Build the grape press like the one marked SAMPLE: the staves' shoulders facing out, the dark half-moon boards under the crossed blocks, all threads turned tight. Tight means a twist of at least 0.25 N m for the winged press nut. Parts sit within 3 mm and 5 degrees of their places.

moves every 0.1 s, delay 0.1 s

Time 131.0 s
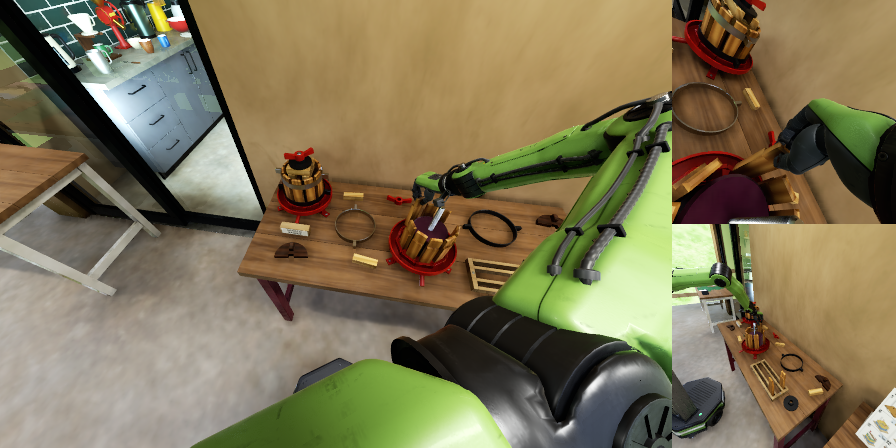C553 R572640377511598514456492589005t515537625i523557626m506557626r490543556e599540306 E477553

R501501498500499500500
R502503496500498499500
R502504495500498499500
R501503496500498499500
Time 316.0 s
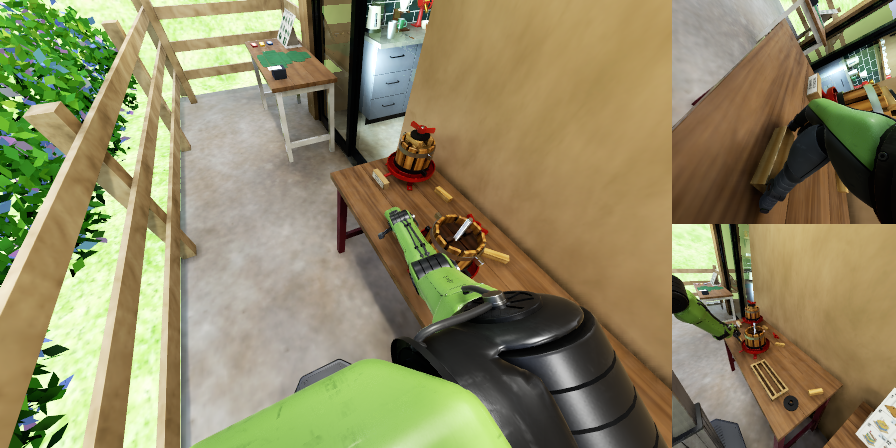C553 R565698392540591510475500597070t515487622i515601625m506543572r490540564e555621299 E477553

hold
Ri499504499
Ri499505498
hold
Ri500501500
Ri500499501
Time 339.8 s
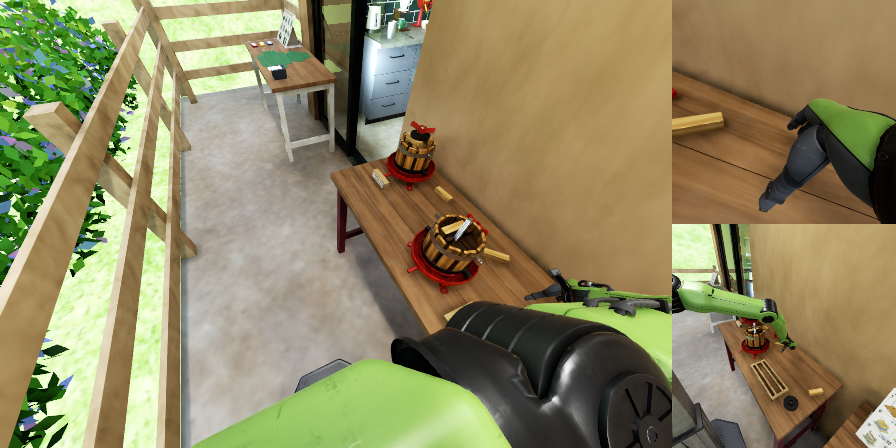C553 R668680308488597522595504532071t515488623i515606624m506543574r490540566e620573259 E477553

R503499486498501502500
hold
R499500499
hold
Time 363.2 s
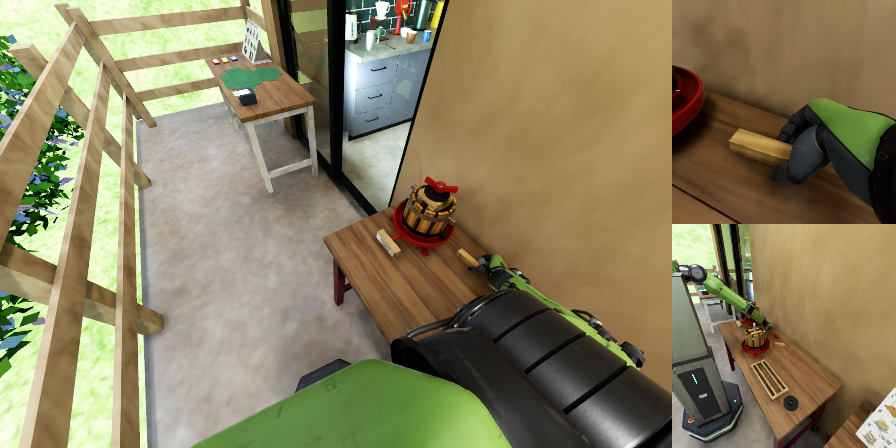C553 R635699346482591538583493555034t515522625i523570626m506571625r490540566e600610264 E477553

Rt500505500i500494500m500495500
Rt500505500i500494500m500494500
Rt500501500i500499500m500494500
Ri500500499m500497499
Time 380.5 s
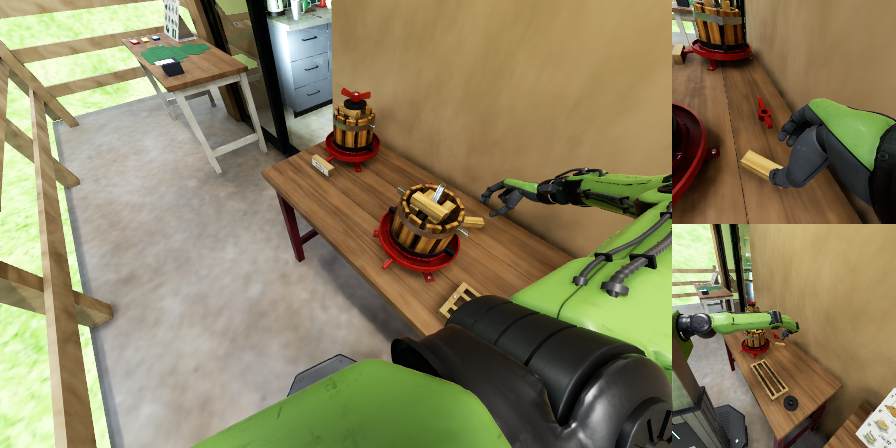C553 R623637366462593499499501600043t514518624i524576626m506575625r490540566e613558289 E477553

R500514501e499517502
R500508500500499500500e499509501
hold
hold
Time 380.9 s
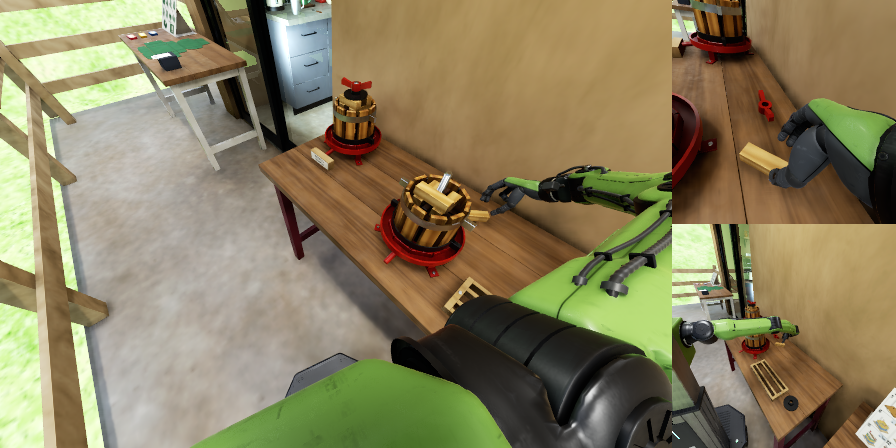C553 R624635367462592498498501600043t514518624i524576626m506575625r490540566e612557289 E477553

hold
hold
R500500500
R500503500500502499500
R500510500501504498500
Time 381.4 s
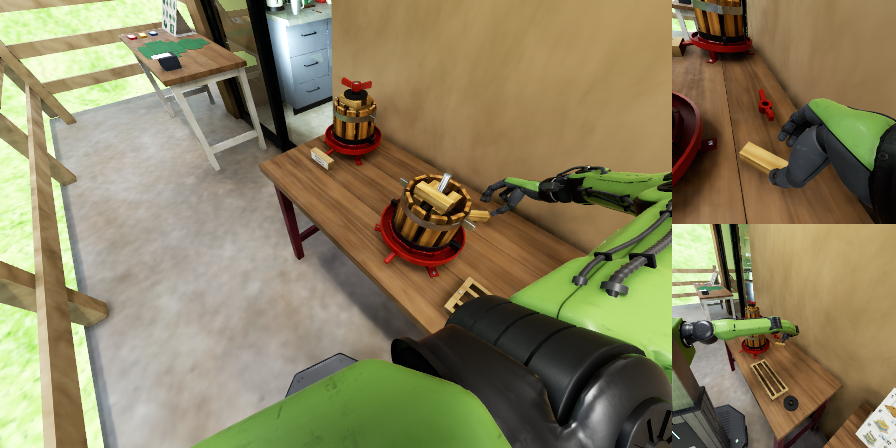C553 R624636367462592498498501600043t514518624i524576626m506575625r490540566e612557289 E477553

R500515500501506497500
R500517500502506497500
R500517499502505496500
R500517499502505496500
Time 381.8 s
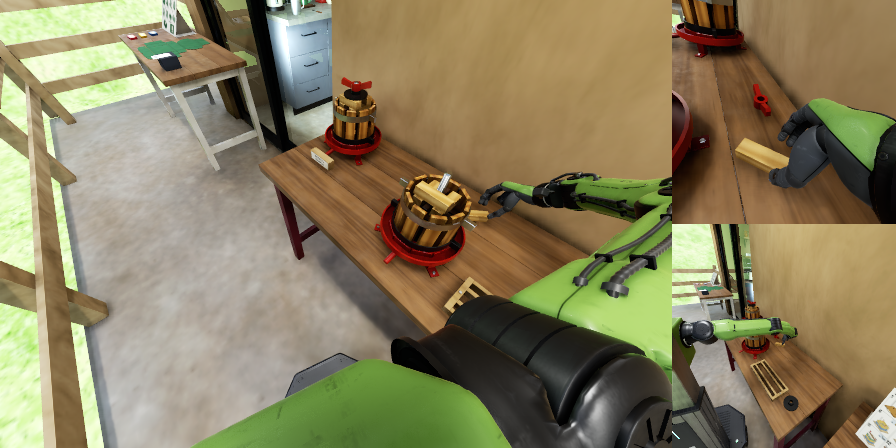C553 R624642367465594503506499600043t514518624i524576626m506575625r490540566e613559287 E477553

R499515499502504496500
R499513499502503496500
R499509500502502497500
hold
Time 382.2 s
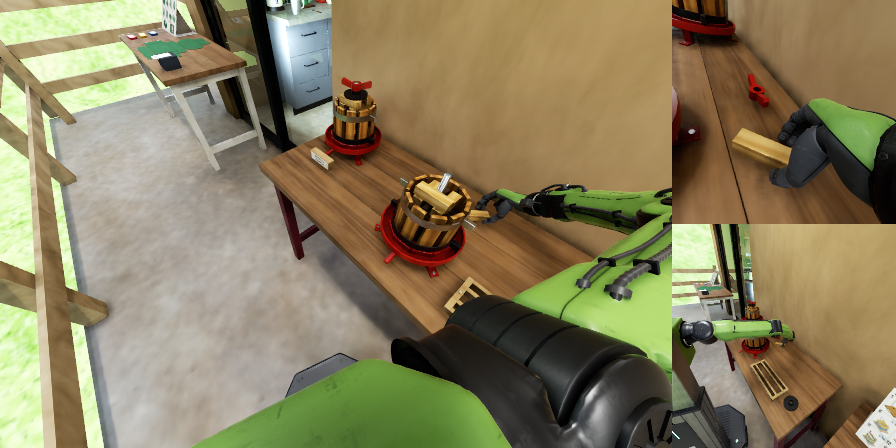C553 R624648367471596507511496599043t514518624i524576626m506575625r490540566e614561285 E477553

hold
hold
Rt501506500i500494500m500495500
hold
Ri500494500m500495500
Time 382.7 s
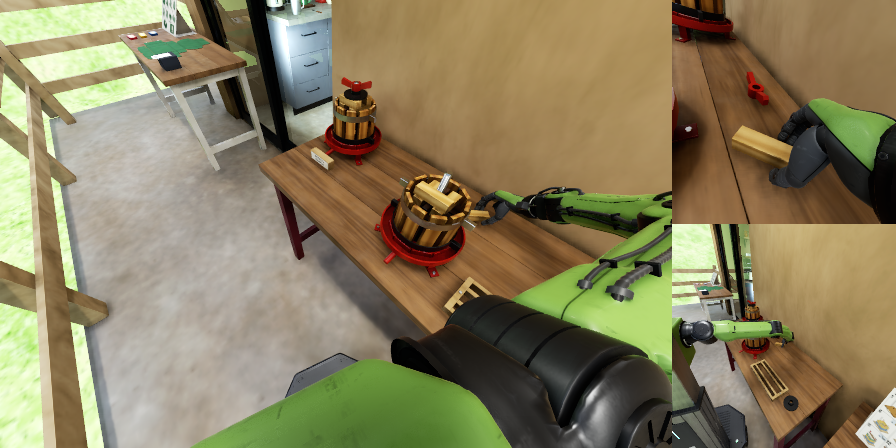C553 R624648367472596508512495599038t515520624i524573626m506573625r490540566e614561285 E477553

Rt500504500i500493500m500495500
R500500500t500504500i500494500m500495500
Ri500493499m500495500
Rt500504500i500493499m500495500
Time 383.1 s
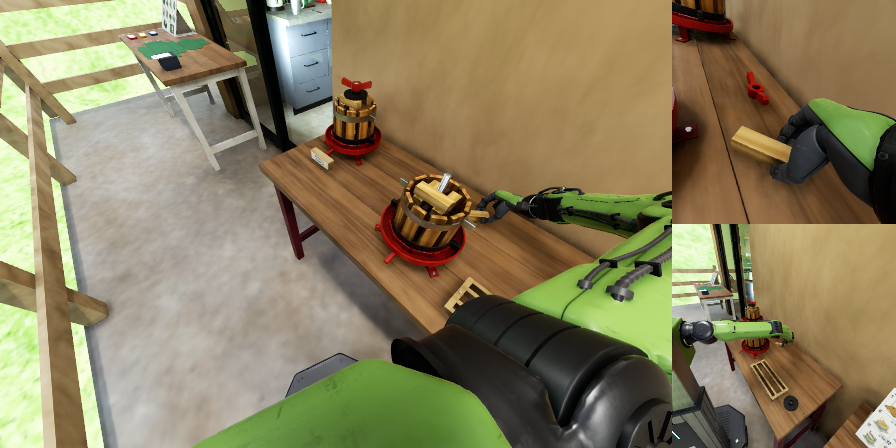C553 R624648367472596508511495599026t515525624i524566626m506567625r490540566e614561285 E477553

Rt500499500i500499499m500495500
Rm500495500
Rt500507498i499497499m500499499
Rt501514497i499494499m500498498r500500498
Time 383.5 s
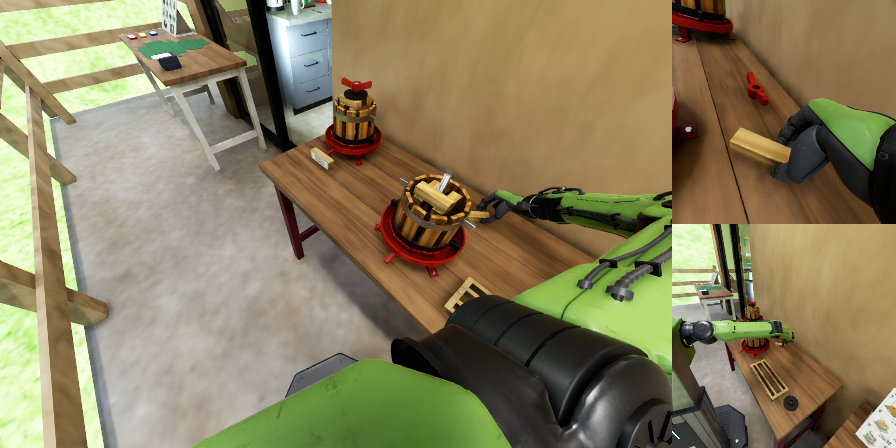C553 R624648367472596508511495599025t515523625i524564625m506563626r490540566e614561285 E477553

Rt501518495i499492498m500496497r500500497
Rt501516496m500494497
Rt502514497r500500497
Rr500500497
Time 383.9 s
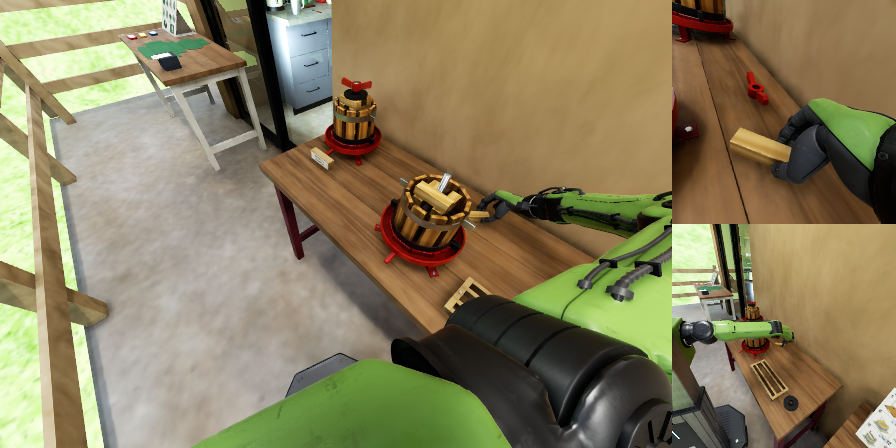C553 R624648367472596508511495599022t515527624i524564625m507564625r490540563e614561285 E477553

hold
Rr500500497
R500499500
R500496500m499494498r500501497e500496500
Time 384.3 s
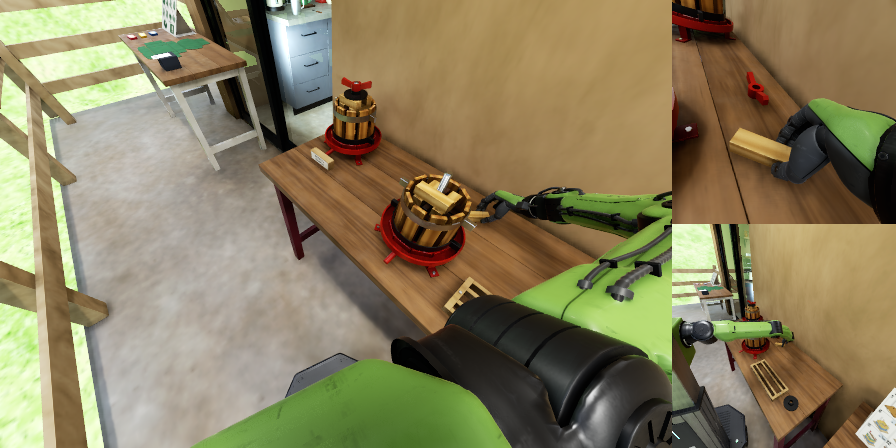C553 R624648367472596508511495599022t515526624i524563625m507564625r490540559e614561285 E477553

R500492500e500491500
R500487500e500486500
R499482500r500501499e500482500
R499478500e500479500
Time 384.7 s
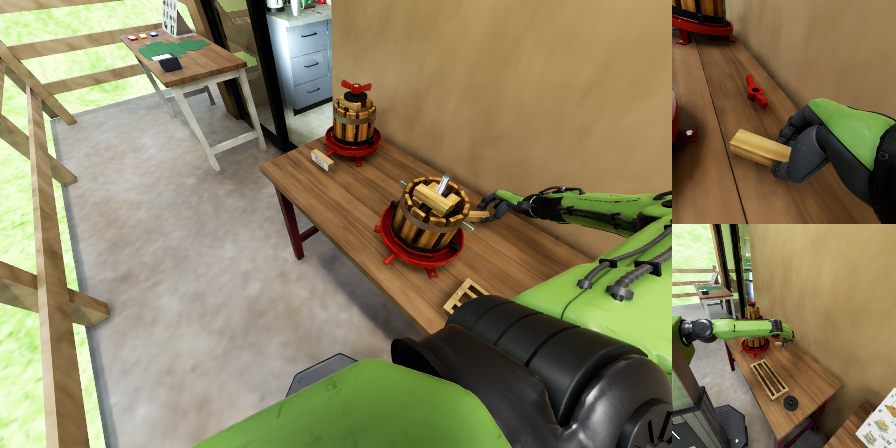C553 R624648367472596508511495599022t515526624i524563625m506564625r490541557e614560285 E477553

R499475499e500476501
R500472499r499501499e499475502
R500471499e499474502
R499472499e499475502
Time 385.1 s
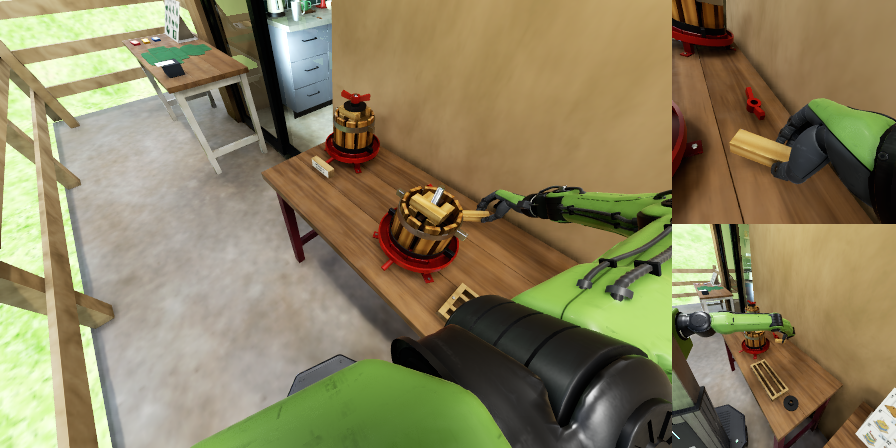C553 R624647367471596507511496599022t515526624i524563625m506564625r490543556e614559286 E477553

R499475498e500476500
R499474498e500476500
R499475498e500476500
R499474499e500476501
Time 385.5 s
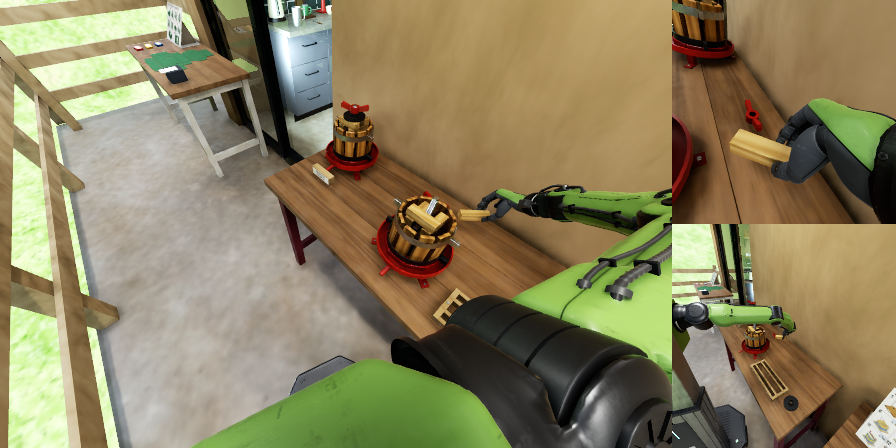C553 R624647367471595507511496599022t515526624i524563625m506564625r489543556e614559286 E477553

R499475498e500476500
R499474498e500476500
R499475498e500476500
R499474499e500476501
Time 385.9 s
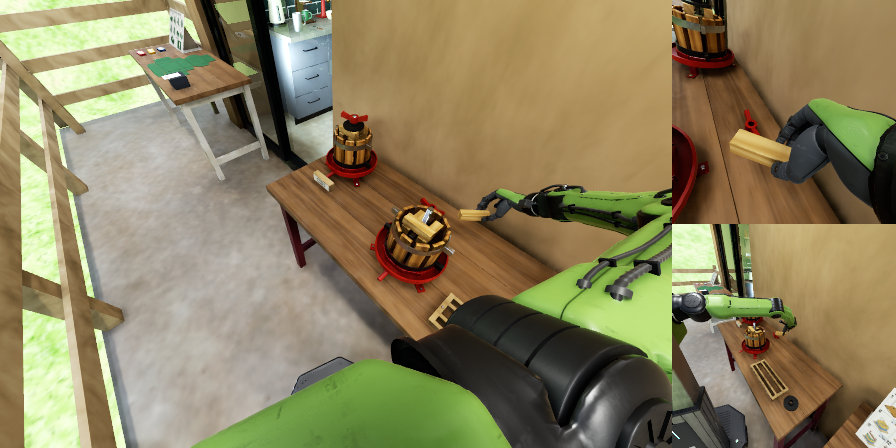C553 R624647367471595507511496599022t515526624i524563625m506564625r489543556e614559286 E477553

R499474499e500476501
R499474498e500476501
R499475498e500477500
R499476498e500477500
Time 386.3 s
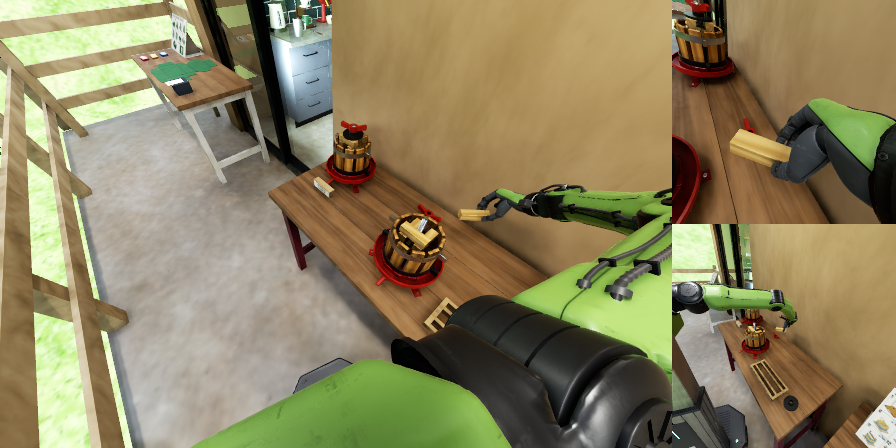C553 R624647367471595507511496599022t515526624i524563625m506564625r489543556e614559286 E477553

R499475498e500476501
R499473499e500476501
R499473499e500476501
R499475499e500476501
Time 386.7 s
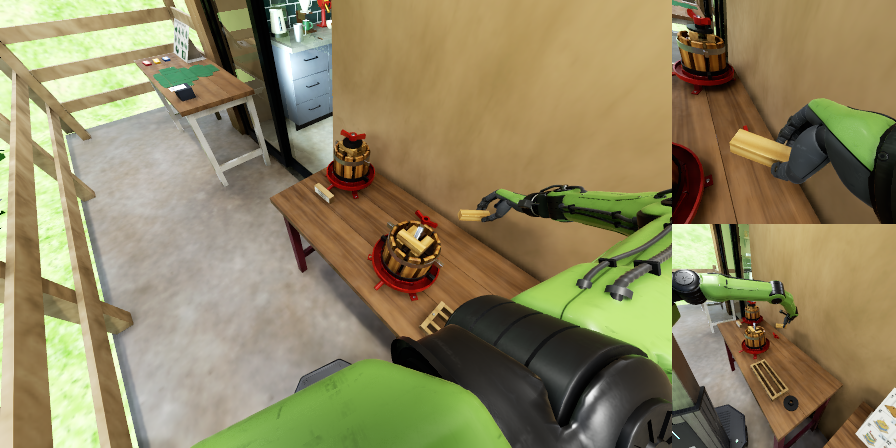C553 R624647367471595507511496599022t515526624i524563625m506564625r489543556e614559286 E477553

R499475498t503515496i498491497e500477500
R499475498e500476500
R499474498e500476501
R499476499e500477500
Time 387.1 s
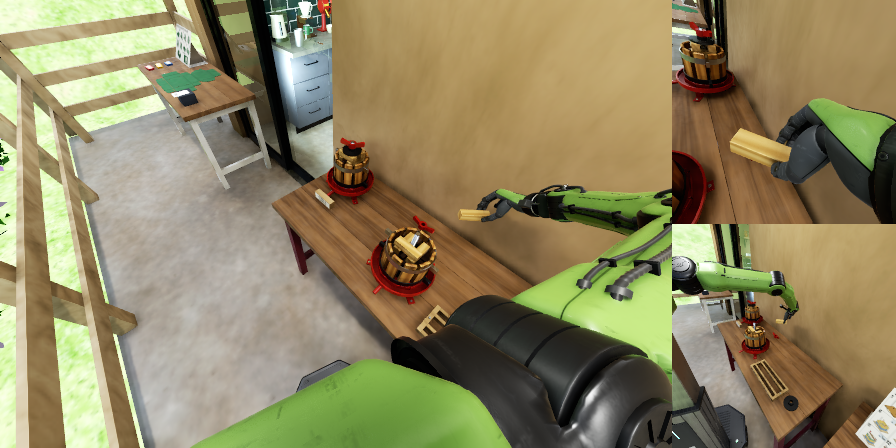C553 R624647367471595507511496599022t515526624i523563625m506564625r489543556e614559286 E477553

R499479499e500478499
R499484499e501482498
R499489499e500488499
Re500494500
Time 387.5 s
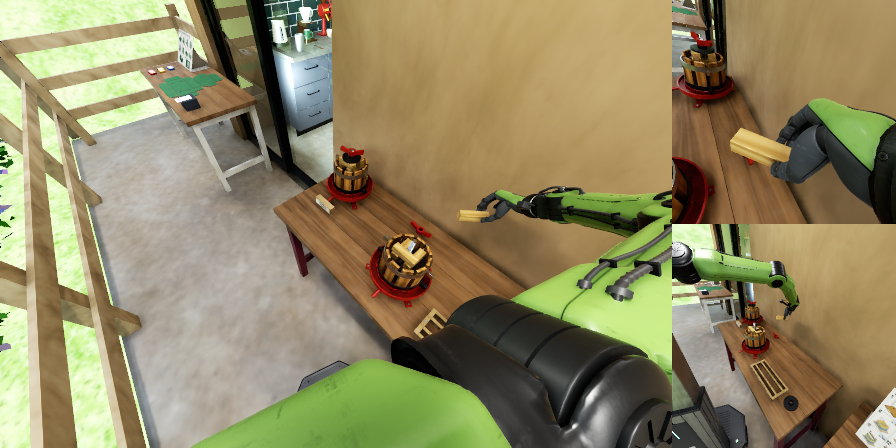C553 R624648367472596508511495599022t516526624i523563625m506564625r489543556e614560285 E477553

R500498500
hold
hold
hold
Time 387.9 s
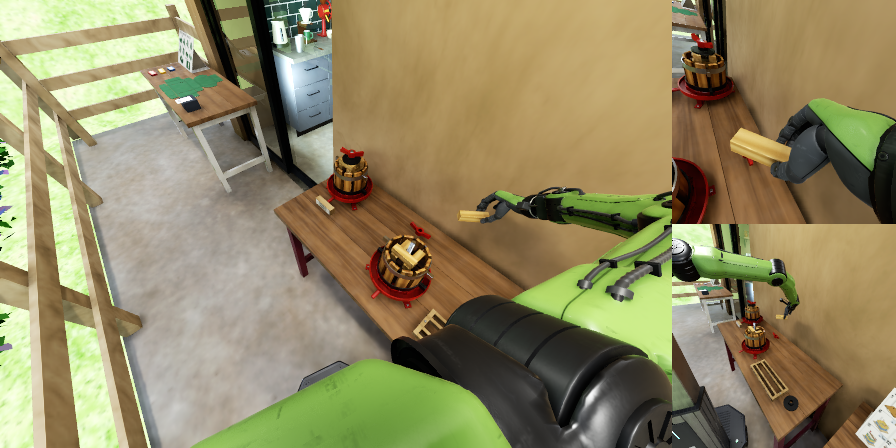C553 R624648367472596508511495599022t516526624i523563625m506564625r489543556e614561285 E477553

R496505500502503499500
R492511501503506499500t501515497m500495499
R486518500505509499500
R482520499506511499500
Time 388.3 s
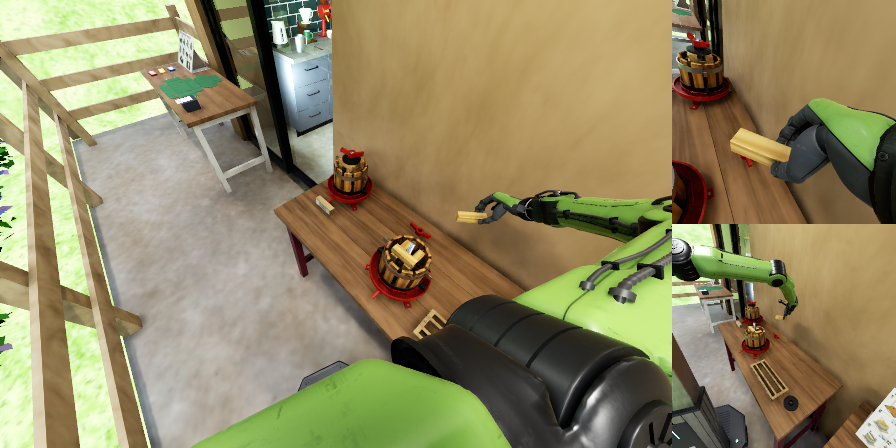C553 R622651367473596512517492598022t515526625i523563625m506564625r489543556e615564283 E477553

R477521498506513500500
R473519497505514500500
R470516496504515500500
R468513495504515499500
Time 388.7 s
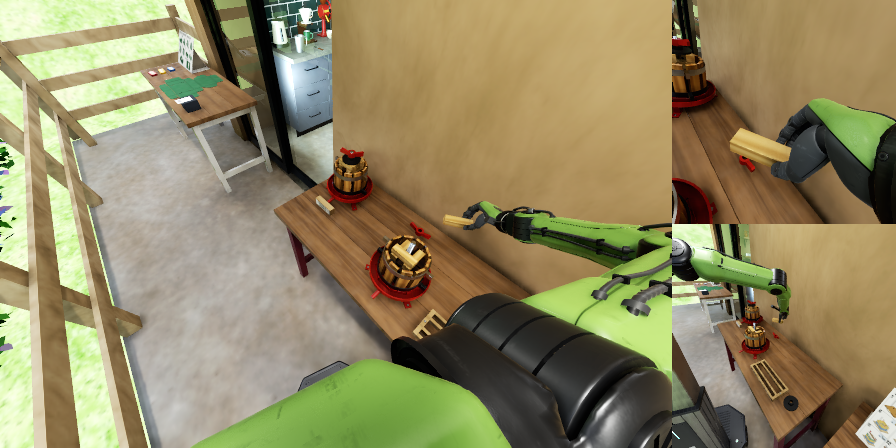C553 R612660367477594524534485593022t515526625i523563625m506564625r489543556e616573276 E477553

R466510494503514500500
R465508491503514501500
R464504488501514501500
R463502485500514501500
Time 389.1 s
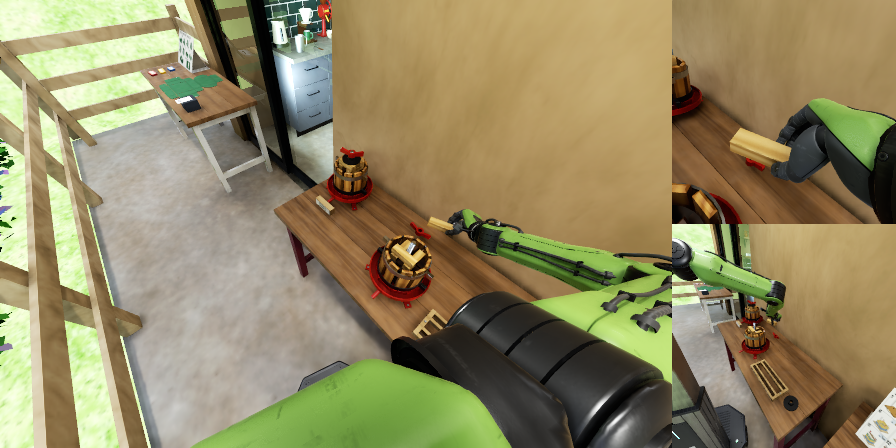C553 R599664364483593532553482583022t515526625i523563625m506564625r489543556e614585269 E477553

R462501481498514502500
R462502477497514503500
R466504473495512503500
R472506471494511503500
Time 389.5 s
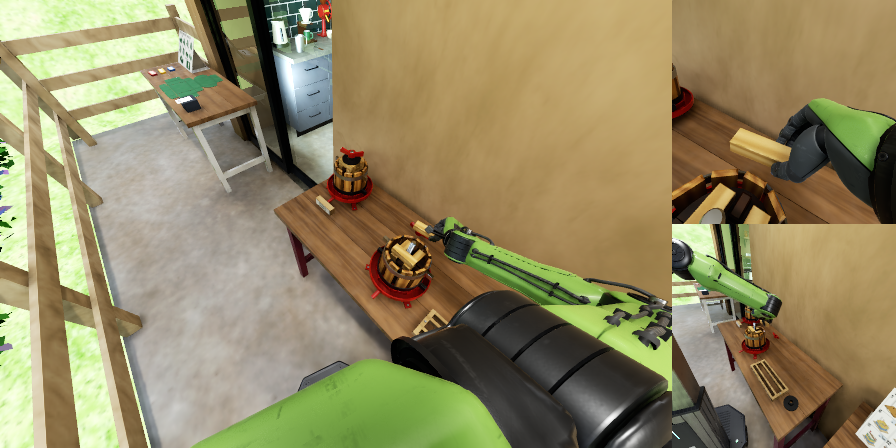C553 R583664356486593533569485571022t515526625i523563625m506564625r489543556e609598263 E477553

R479506475495508502500
R484505482496505502500
R491503490
R497502496499501501500
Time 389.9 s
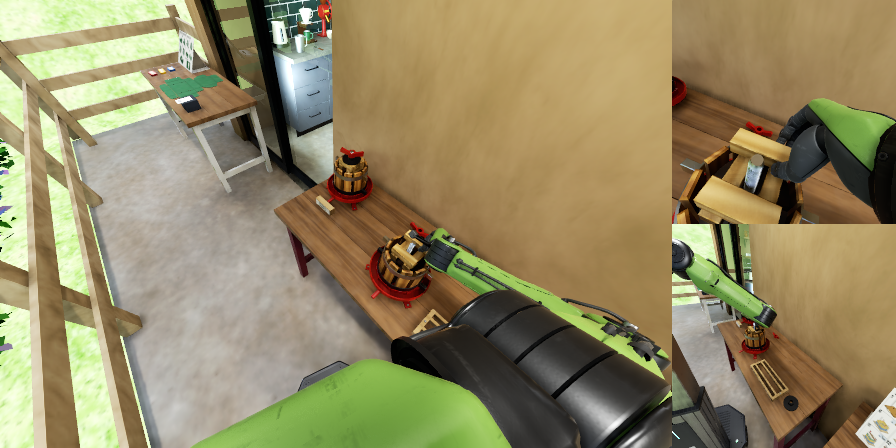C553 R575666347486595528576492565022t515526625i523563625m506564625r489543556e606604259 E477553

hold
hold
hold
R499497500
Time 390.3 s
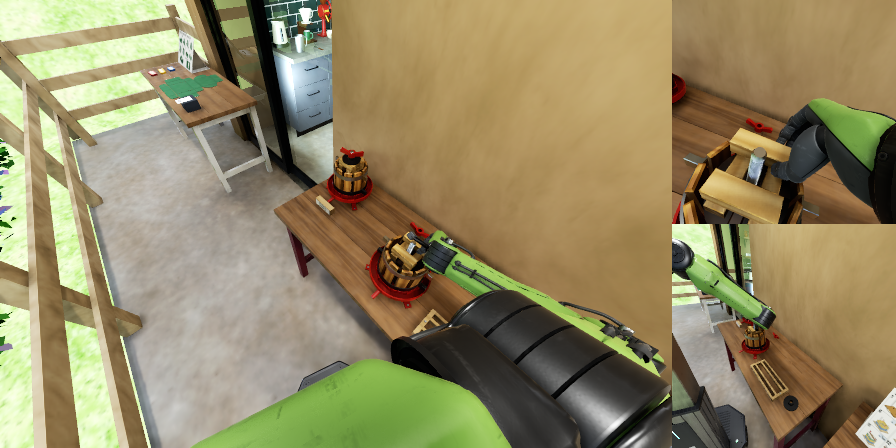C553 R575667347486595528576492564022t515526625i523563625m506564625r489543556e605604259 E477553

R499494500e499495500
R500494500
hold
hold
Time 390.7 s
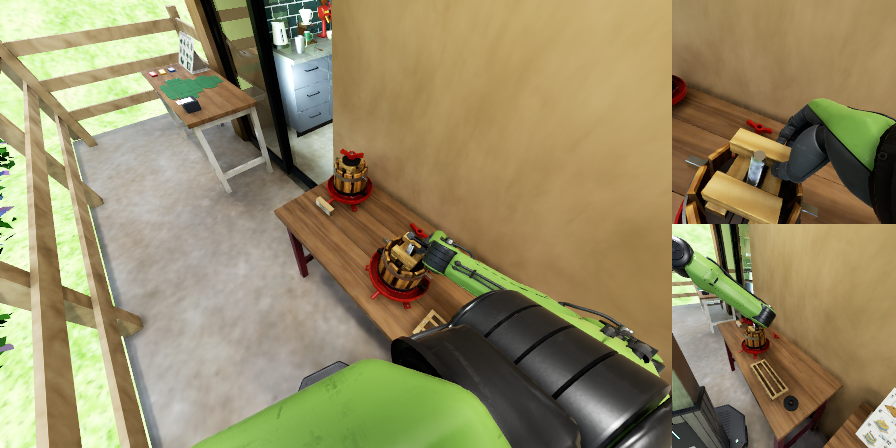C553 R575667347486595528576492564022t515526625i523563625m506564625r489543556e605604259 E477553

hold
R499507499499501501500
R499513499499501502500
R499516499498501502500
R500514500t501511497i500494498m500496498
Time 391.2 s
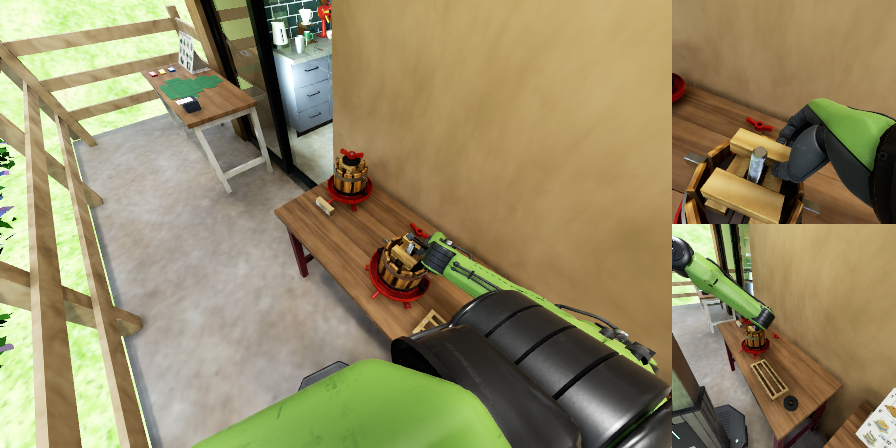C553 R575670346485595527577495564022t515526625i523563625m506564625r489543556e603608257 E477553

R500509500499500501500t500504499i500498499m500499499
Rt500499500i500501500m500501500
Rt500498500i499502500m500502500
Rt500497500i499503500m500503500
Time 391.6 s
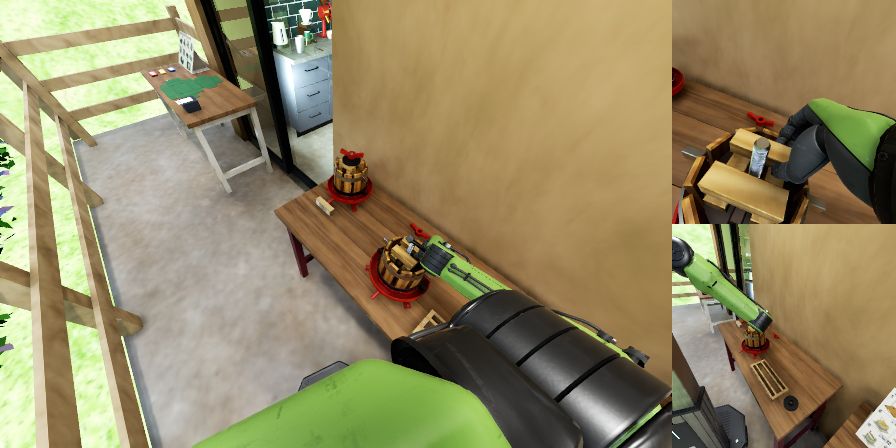C553 R575673346484595525577496563025t515525625i524565625m507565625r489543556e602609257 E477553

Rt500496500i500504500m500504500
Rt500495500i500507500m500507500r500498504
Rt500497500r501499505
Ri500504500r501499505
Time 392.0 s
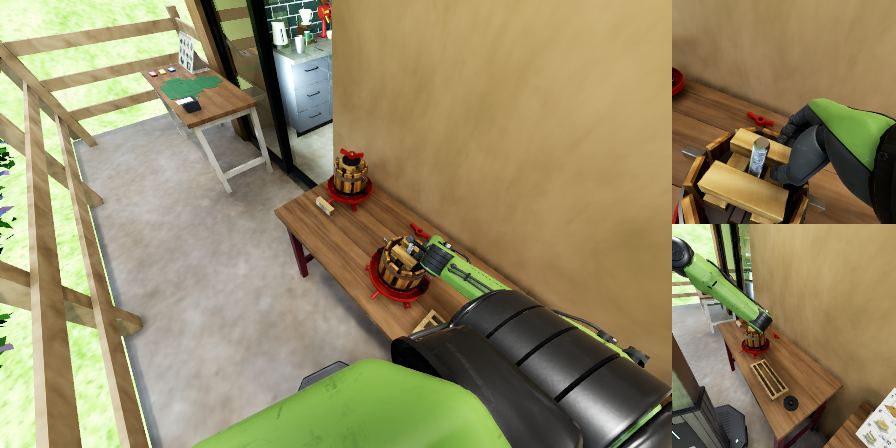C553 R575673346484595526577496563035t514520625i523570625m507571625r489542558e602609257 E477553

Rt501501499r500499506
Rr500499505
Rr500499504
hold
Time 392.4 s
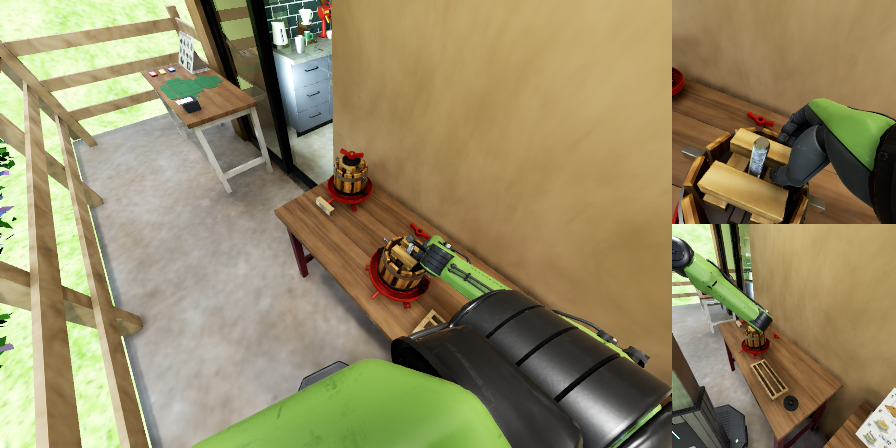C553 R575673346484595526577496563037t515521624i523573625m507573625r490540564e602609257 E477553

Rr500500501
hold
R499498500
R500490501501500500500
R500481500502501499500
R502479498502501498500
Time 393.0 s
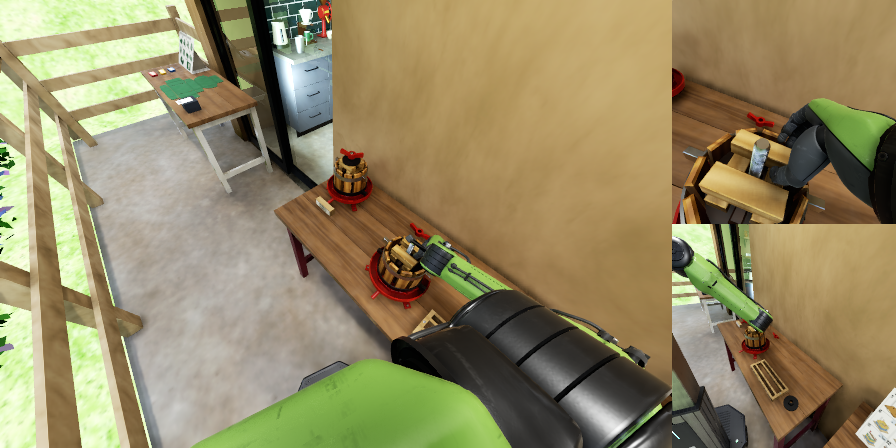C553 R575671347484595527577495563037t515521624i523573625m507573625r490540566e604607258 E477553

R503482495501503497500
R509492487498506496500
R512501478495509496500t500495500i501505500m500505500
R512509466493511496500t500492500i501507500m500507500
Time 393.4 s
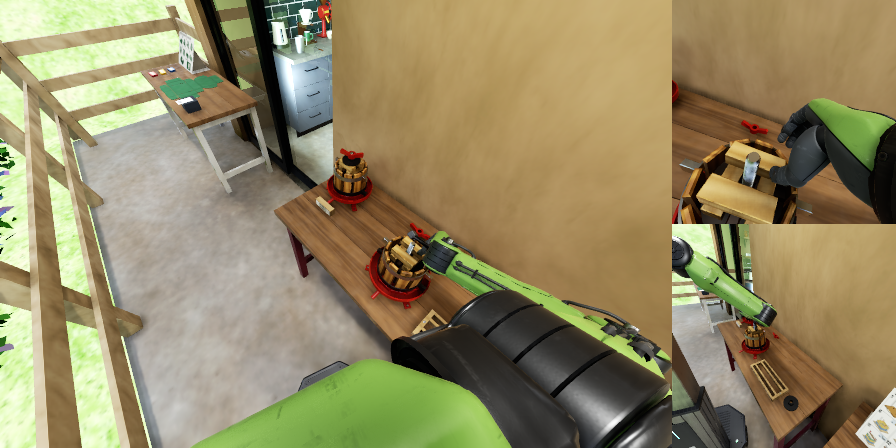C553 R578665343490596527581492558037t515521624i523573625m507573625r490540566e607602258 E477553

R508511458491513497500
R503511456491513499500
R499509458493512500500
R497507466494509500500m500501500
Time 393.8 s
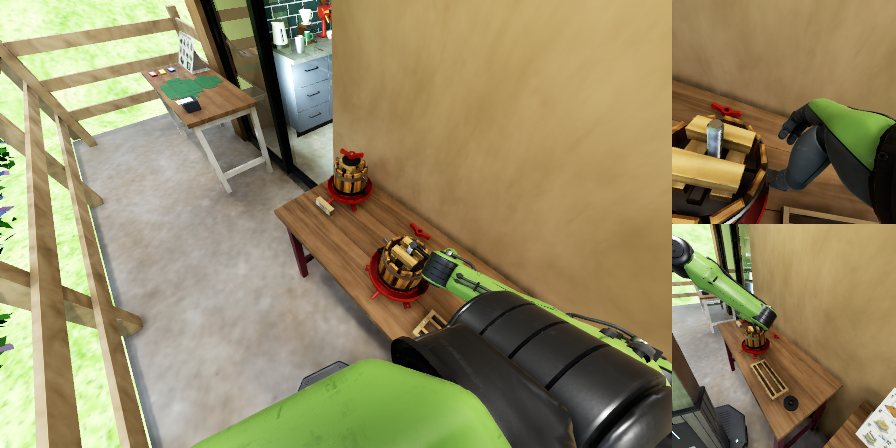C553 R581669326497598517590495544051t515513624i524580625m507580625r490540566e606604251 E477553

R497504475495506500500
R498503487
R499501496499501500500
hold
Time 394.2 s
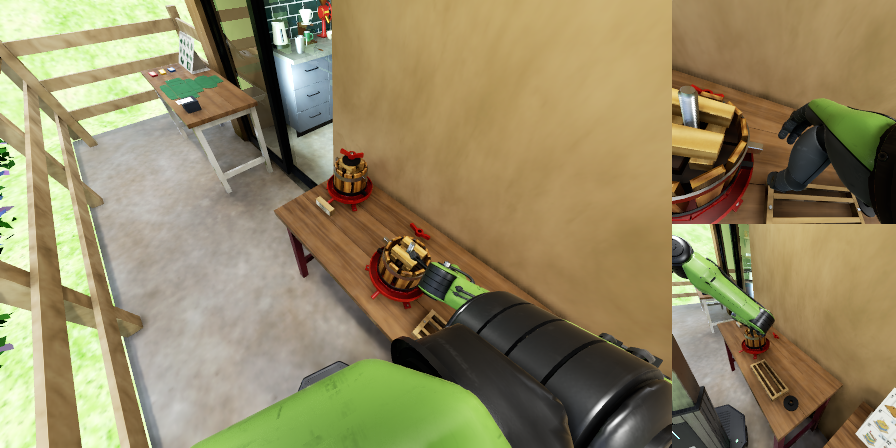C553 R580671317498599512593497538052t515513624i524580625m507580625r490540566e605605248 E477553

hold
B499500499
B492500492
B480500479
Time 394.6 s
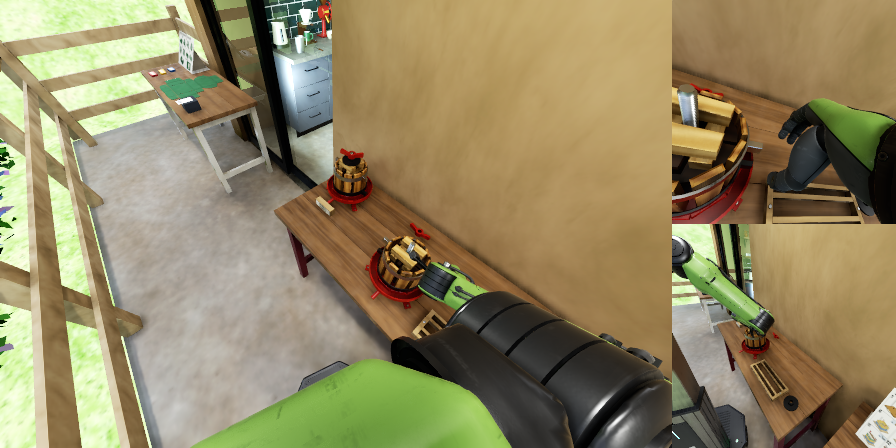C553 R580671317498599512593497537052t515513624i524580625m507580625r490540566e606605246 E477553

R501500497 B465501464
R503499494 B452502450
B442503441
B437504437
